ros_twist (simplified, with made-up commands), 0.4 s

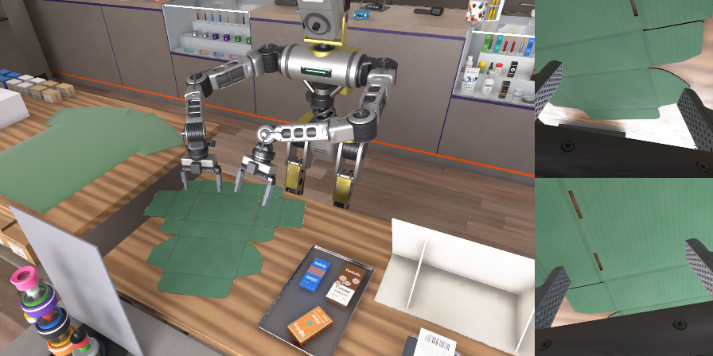R 540 -235 92, 9 3 -100, -33 95 0, 110. L 530 -41 114, 46 -9 -88, 17 98 -1, 110. Base. Camera 1355 516 892, -70 -42 -58, -48 87 -4

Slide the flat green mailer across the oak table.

right_twist: {linear: {x: 0.000, y: 0.000, z: 0.000}, angular: {x: 0.00, y: 0.00, z: 0.00}}
right_gripper: {position: 0.110}
left_twist: {linear: {x: -0.106, y: 0.040, z: -0.045}, angular: {x: -0.07, y: 0.68, z: 0.85}}
left_gripper: {position: 0.110}
cmd_vel: {linear: {x: 0.000, y: 0.000}, angular: {z: 0.000}}
